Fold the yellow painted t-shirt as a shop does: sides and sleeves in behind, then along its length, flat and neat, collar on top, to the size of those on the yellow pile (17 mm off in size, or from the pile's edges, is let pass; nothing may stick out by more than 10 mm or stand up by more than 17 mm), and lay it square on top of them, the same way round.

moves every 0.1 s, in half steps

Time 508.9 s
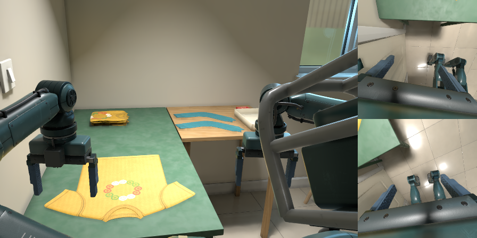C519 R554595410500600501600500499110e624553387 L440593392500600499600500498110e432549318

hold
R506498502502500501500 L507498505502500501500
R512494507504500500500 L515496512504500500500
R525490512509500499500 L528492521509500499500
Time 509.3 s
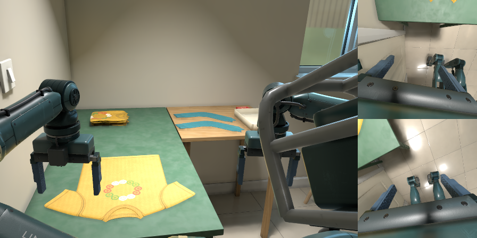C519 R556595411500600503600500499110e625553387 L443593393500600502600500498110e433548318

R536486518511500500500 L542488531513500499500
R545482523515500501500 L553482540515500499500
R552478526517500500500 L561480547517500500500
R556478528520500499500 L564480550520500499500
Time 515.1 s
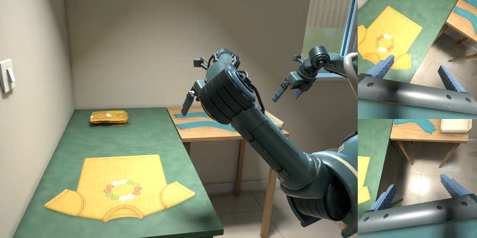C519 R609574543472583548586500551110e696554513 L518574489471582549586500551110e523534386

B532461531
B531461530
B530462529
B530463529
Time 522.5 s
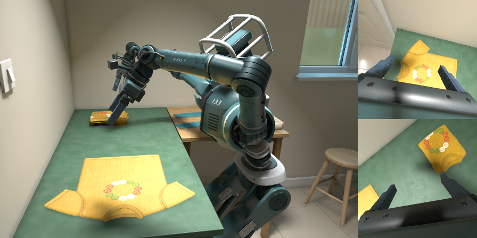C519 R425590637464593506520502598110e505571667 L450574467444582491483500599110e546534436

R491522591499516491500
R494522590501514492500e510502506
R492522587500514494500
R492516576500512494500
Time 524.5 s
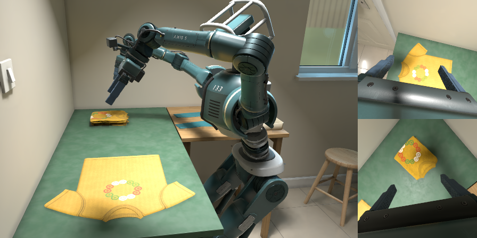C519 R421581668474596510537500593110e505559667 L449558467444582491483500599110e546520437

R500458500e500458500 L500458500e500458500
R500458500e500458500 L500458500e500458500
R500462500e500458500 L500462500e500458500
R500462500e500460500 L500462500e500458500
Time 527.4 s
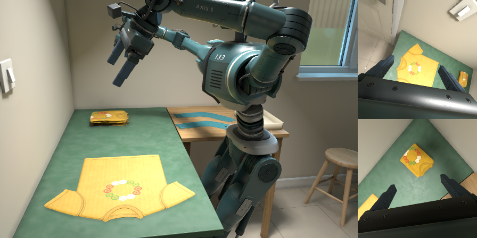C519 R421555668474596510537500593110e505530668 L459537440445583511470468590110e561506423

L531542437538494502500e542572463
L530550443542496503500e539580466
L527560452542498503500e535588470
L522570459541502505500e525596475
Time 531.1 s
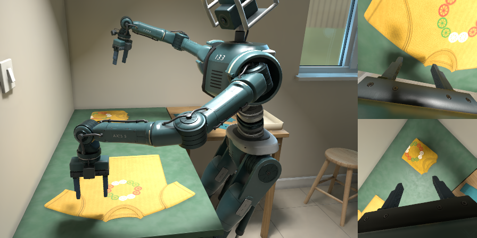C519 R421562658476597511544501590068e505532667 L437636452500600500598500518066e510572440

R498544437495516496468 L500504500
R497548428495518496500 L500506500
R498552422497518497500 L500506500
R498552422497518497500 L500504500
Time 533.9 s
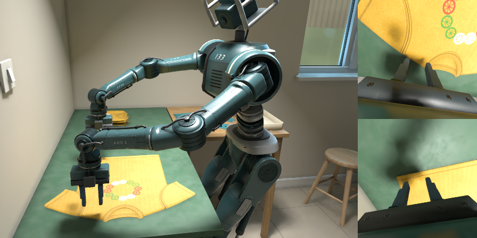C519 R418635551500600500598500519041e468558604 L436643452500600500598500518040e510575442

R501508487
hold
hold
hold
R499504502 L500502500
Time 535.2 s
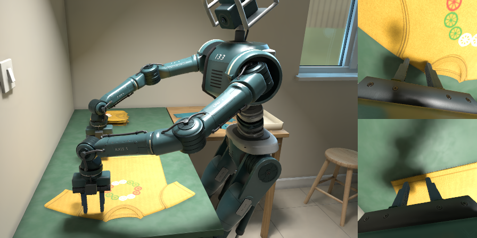C519 R419646550500600500598500518041e470565599 L437650452500600500598500518040e510577444

R502532501501500503500 L502520501
R502528501 L500518500
R500522500 L501514498
R500518500 L502510501
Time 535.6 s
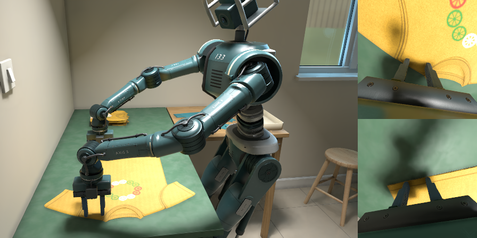C519 R419651550499600500598501517041e471568597 L437653453500600500598500518040e509579445

R502516501 L502508501
R502518501 L500510500500500500500
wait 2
R502512501 L500508500
R502508501 L500506500
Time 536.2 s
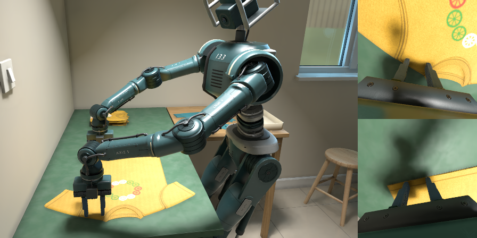C519 R419651550499600500598501517041e471568596 L437653453500600500598500518040e509579446

hold
hold
R502508501498500499494 L500506500500500500495
R502506501
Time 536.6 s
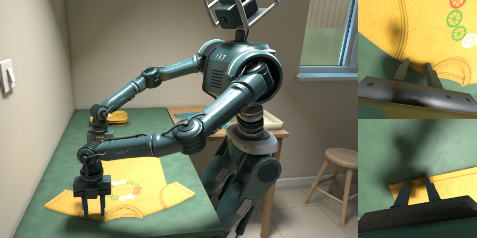C519 R419651550499600500598501517035e471568597 L437653453500600500598500518036e509579446

hold
R500506500
R500506500501500498497 L500504500500500500497
hold
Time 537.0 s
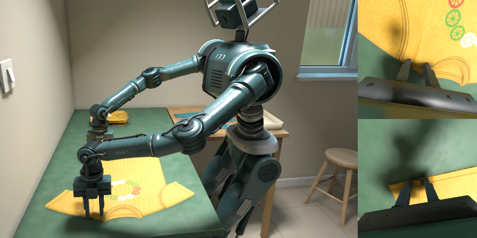C519 R419651550500600500598500517032e471568597 L438653453500600500598500518032e509579446

hold
hold
R502506501500498500496 L500506500499500502496
hold
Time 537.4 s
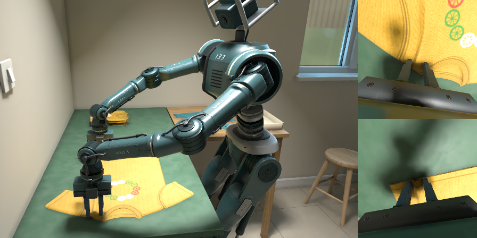C519 R419651550499600500598501518028e471568597 L437653453499600500598501518029e510579445

R502506501500500500500
L501506498
R500506500500500500497 L501506498500498500496
hold
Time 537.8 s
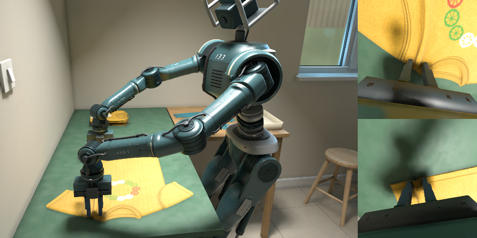C519 R419651550499600500598501518026e471568597 L438653453499600500598501519025e510579445

hold
hold
R502506501501500498496 L500506500501500498497
hold
hold
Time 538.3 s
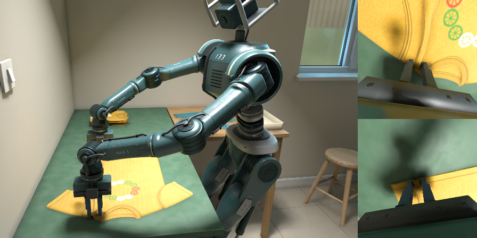C519 R419651550499600500598501518022e471568597 L438653453500600500598500519022e510579445

hold
R500506500500500500496 L500506500500500500496
hold
hold
hold
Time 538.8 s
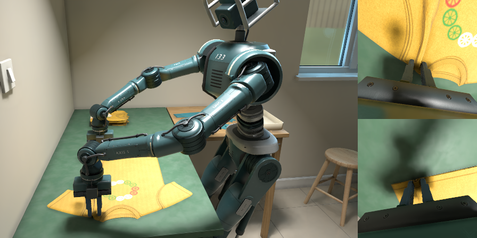C519 R419651550499600500598501518018e471568597 L438653453500600500598500519019e510579445

R502506501500500500497 L501504498500500500496
R502506501500500500497
hold
hold
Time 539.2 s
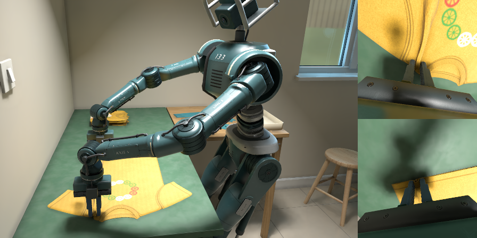C519 R419651550499600500598501518015e471568597 L438653453500600500598500519015e510579445

R500506500501500498495 L500506500500500500496
hold
R502506501
hold
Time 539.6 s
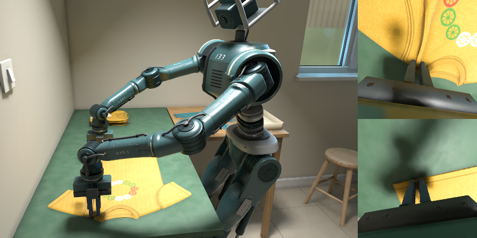C519 R419651550499600500598501517011e471568597 L437653453500600500598500519011e510579445

R502506501500500500496 L500504500500500500495
hold
R502506501500500500503 L501506498500500500504
hold
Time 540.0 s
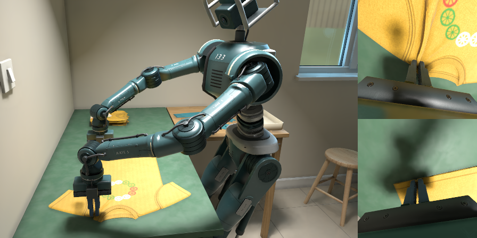C519 R419651550499600500598501517007e471568597 L437653453499600500598501519007e510579445

R502506501501500498495 L503506499500500500495
hold
hold
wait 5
R499498502500498500500 L500498500
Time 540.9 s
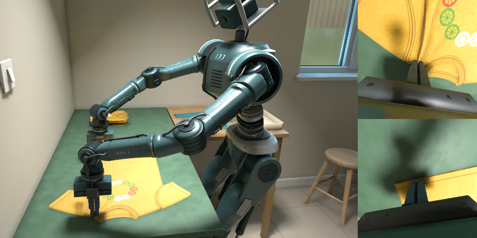C519 R419651550499600500598501517004e471568597 L438653453499600500598501519003e510579445

R499490504499498502500 L500488500499500502500
R499476504499500504500 L497476501499500504500
R496464505498502506500 L496464505499500504500
R493456506498500506500 L495454507500500506500
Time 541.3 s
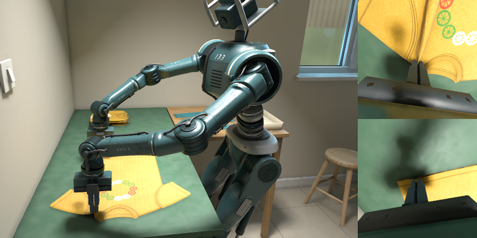C519 R418646550496600499598504518004e469565601 L437649453497600499598503518003e511578443

R493452508500500506500 L495450507499500508500
R493446508499500508500 L495448507499500508500
R495446507499500508500 L495446507499500508500e506478479
R493448508499500508500e496462526 L493446506497500507500e503476482
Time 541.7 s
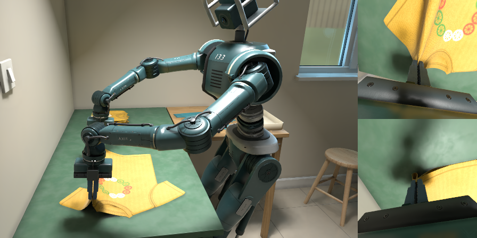C519 R417635552491600498598509518004e468558608 L436637455491600499598509519003e513574438

R493448508499500508500 L495448507498500506500e503478486
R493446506498500506500 L495448507500500506500
R493448506498500506500 L493448506499500508500
R493448508499500508500 L495448507499500508500
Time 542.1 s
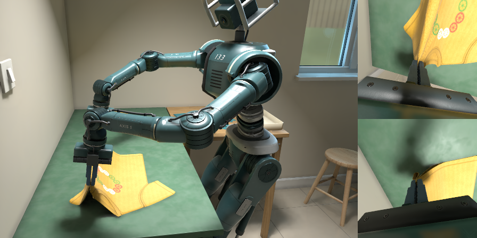C519 R416624554486599497597514518004e468550613 L435626456486599497597515518003e514570435

R493448508499500508500 L495448507499500508500
R493452506500500506500 L495452507500500506500
R496460505500500506500 L496462505498500506500
R497472503 L497472503
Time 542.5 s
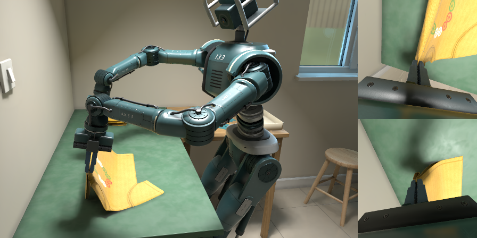C519 R415614555480598497596520518004e468545617 L434616458481598496596520518003e515567433

R497480503499500504500 L497480501499500504500
hold
L500498500
R500500500
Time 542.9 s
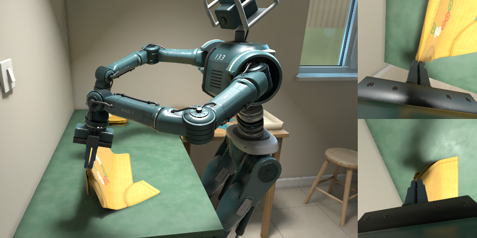C519 R414611556479598496596521517004e469544618 L433613458479598496596521518003e515566433

hold
hold
hold
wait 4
R497494501 L497494501
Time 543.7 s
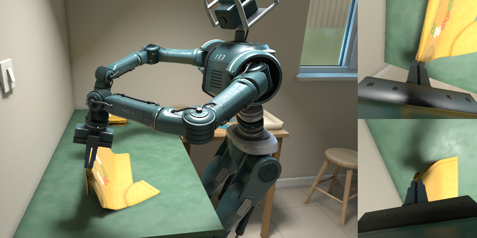C519 R414611556479598496596521517004e469544618 L433613458479598496596521518003e515566433

R497488503 L495488502
R494482504499500502500 L493482506499500502500
R491478507 L493478508
R490472509500500504500 L490470509499500504500
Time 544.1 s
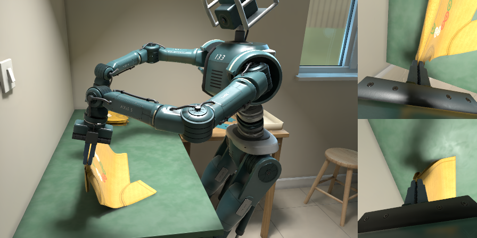C519 R413608556478598496596522518004e469542619 L432610459478598496596522518003e513564434

R488468510500500504500 L488466510500500504500
R485462511500500504500 L487462512500500504500
R484458513499500504500 L485458511499500504500
R484456515498500506500 L484456513498500506500
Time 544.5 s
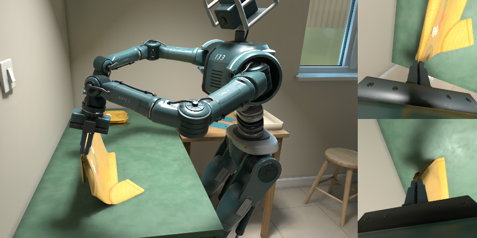C519 R410600559475597496595525518004e470539621 L429602461476597495595525518003e511562435

R484456515 L484456513
R484456513500500504500 L484458513500500504500
R484458513500500504500 L483456511500500506500
R482456513500500506500 L484456513498500506500
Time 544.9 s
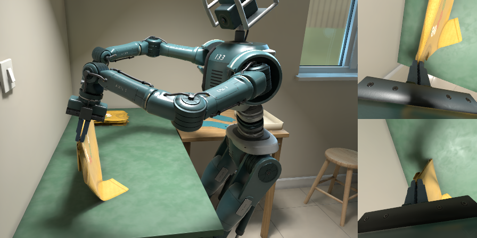C519 R407590562472596495594528517004e470535622 L426592464472596495594528518003e508558437

R484456513 L484456513498500506500
R484456513499502504500 L484456513
R484456513498500506500 L484456513500500504500e488472510
R484456515500500506500 L484458513498500506500
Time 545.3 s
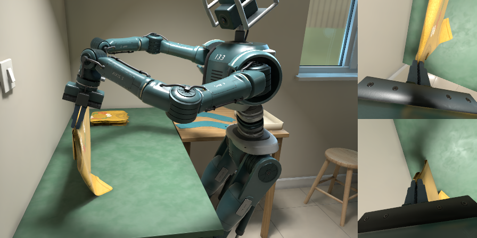C519 R403581565469595494593532517004e471531623 L422583467469595494593532518003e504553440

R484456515500500504500 L484456513498500506500
R482458513500500504500 L484456513500500504500
R483458511498500506500 L485456511500500504500
R485460511 L487460512499500504500
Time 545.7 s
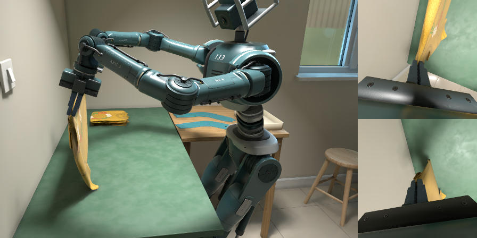C519 R400571567465594494592535517004e472528624 L419574470466594494592535518003e501548444

R487464512500500504500 L488464510499500504500
R490470509500500504500 L488472508499500504500
R491476507 L491476507499500504500
R493482506499500502500 L493480506
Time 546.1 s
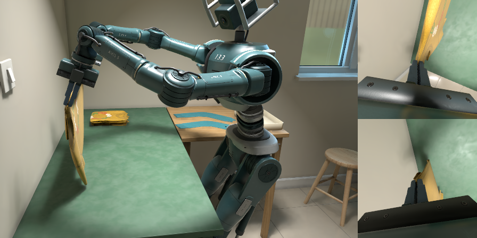C519 R397565570463593493591537517004e473526623 L416567472463593493591537517003e499544447

R494486504 L494486504499500502500
L497492501
hold
hold
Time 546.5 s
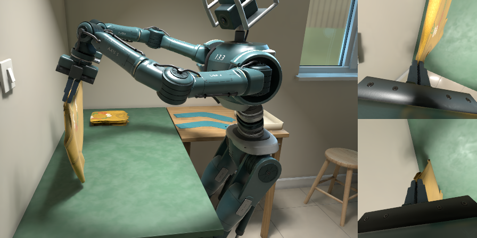C519 R397563570463593493591538517004e473525623 L416565472463593493591538517003e499543448

hold
hold
hold
R496500499 L496502499
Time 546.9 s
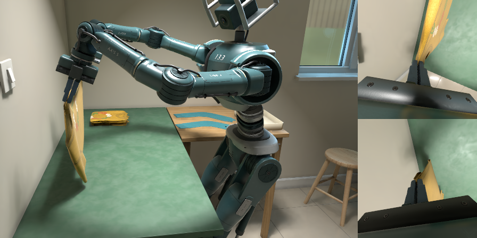C519 R397563570463593493591538517004e473525623 L416565472463593493591538517003e499543447

R492502499 L492504499
R488504498 L488504498
R487506499 L486506497
R488510498 L485508499
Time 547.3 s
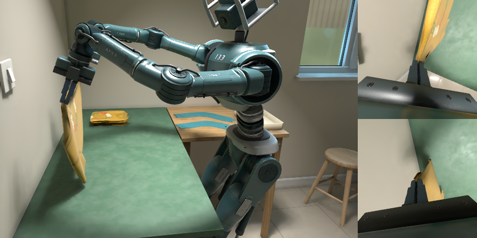C519 R394564570463593493591538517004e472526621 L413566472463593493591538517003e498543449

R490512498 L490510498
R496512500 L496512499
R502512501 L503514499
R510514502 L510514502
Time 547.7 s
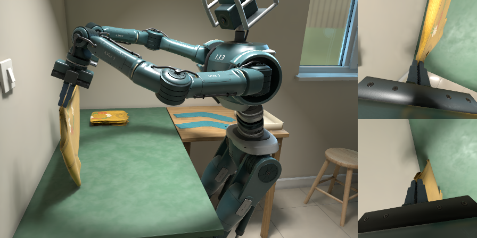C519 R393566569463593493591538517004e471527620 L412569472463593493591538517003e498545449

R514516503e506496517 L514514503
R518514505e509496523 L518514503
R522512504 L523514502
R528516504 L528514504
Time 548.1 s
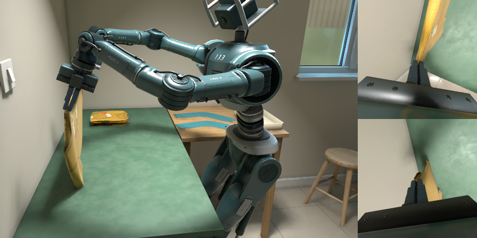C519 R397569570463593493591538517004e473527625 L416572472463592493591538517003e500547446

R534516507 L534516507
R536516507 L536518507
R536516507 L536518505
R538520506 L538520506
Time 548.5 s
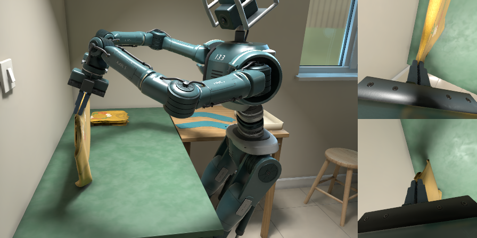C519 R405573572463593493591538517004e475528632 L424575474463592493591538517003e504551441

R540522507 L540522507
R540524507 L542526508
R540526507 L540526509
R540526507 L538526506e524508477
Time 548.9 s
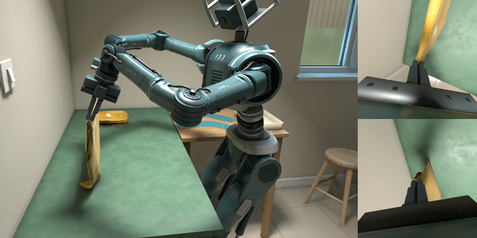C519 R413578573463593493591538517004e478529638 L432581476462592493591538517003e508555436

R538526506 L538526506e523508479
R538526506 L538526508
R538528508 L536528507
R536528507 L536530507
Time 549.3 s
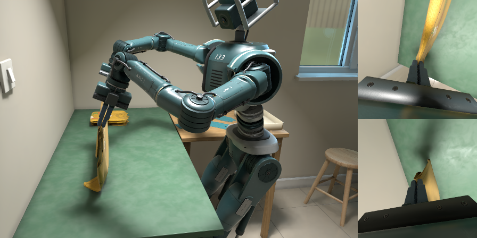C519 R422584575463593493591538517004e480531643 L440586477463592493591538517003e513558432

R536528505 L536530505
R536530505 L536530505
R536530505 L536530507
R536528507 L536530507
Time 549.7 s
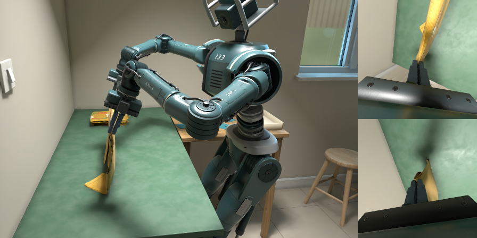C519 R430591576463593493591538517004e483534647 L448593479463592493591538517003e518561429

R536528507 L536530507
R536530507e511504515 L536528505
R534530507 L536528505
R530524505 L530526505
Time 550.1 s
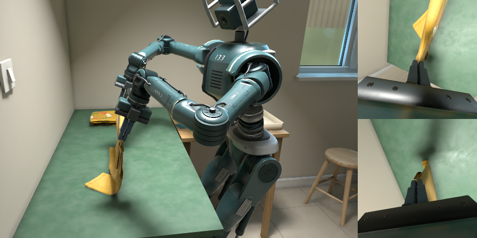C519 R437597578463593493591538517004e485535651 L456599480463592493591538517003e522564426

R526522504 L524522505
R520518503 L519518505
R514512503 L515512501
L506506500
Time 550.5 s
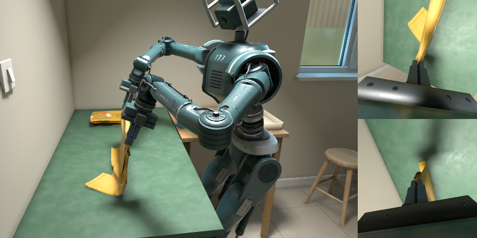C519 R442601578463593493591538516004e486537652 L461603481463592493591538517003e525566425

R502502501
R500500500
hold
hold
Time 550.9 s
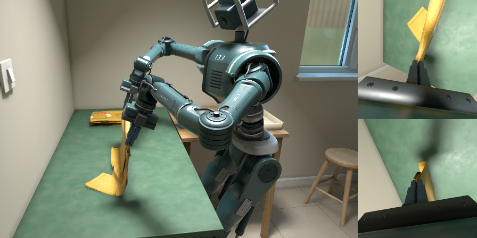C519 R442601578463593493591537516004e486537652 L461603481463593493591538517003e525566425

hold
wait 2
R504504501 L506504500
R510508502 L512508502
R518512503 L516512502
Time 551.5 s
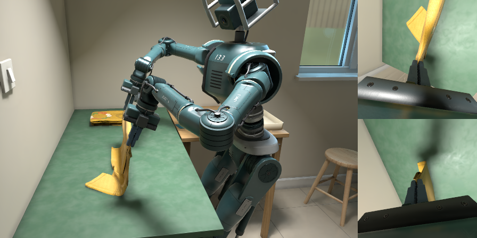C519 R443602579463593493591538517004e486538653 L462604481463592493591538517003e526566425

R522516504 L522516504
R526520506 L526520506
R532524506 L530524505
R536528505 L536528505
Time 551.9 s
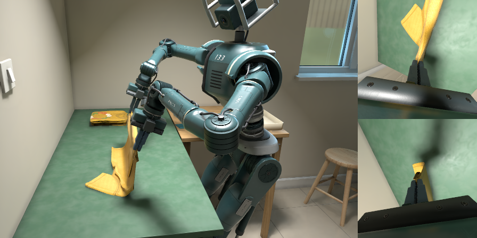C519 R450607580463593493591538516004e488540655 L468609482463592493591538517003e529568424

R540532507 L540532507
R540536507 L540536507
R540538507 L540538509
R540538507 L538538508
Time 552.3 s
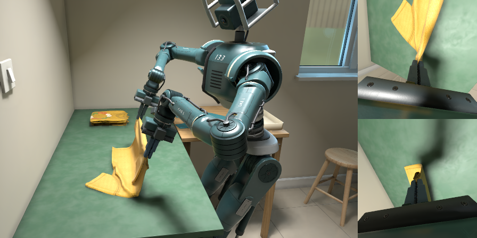C519 R458615581463593493591538516004e489544657 L477617484463592493591538517003e533571423

R540538507e503514503 L538538506
R538538508 L538540506
R538540508 L538540508
R536542507 L536540507
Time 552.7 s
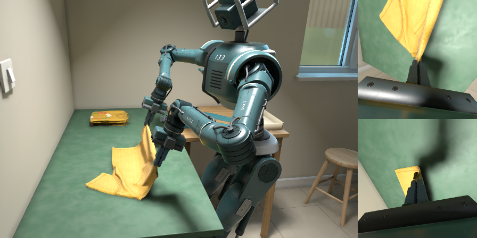C519 R466624583463593493591538516004e490547658 L485626486462592493591538517003e538574422

R536540505 L535540505
R536540507 L536542505
R536542507 L536542507
R536542507 L534542507e515510501
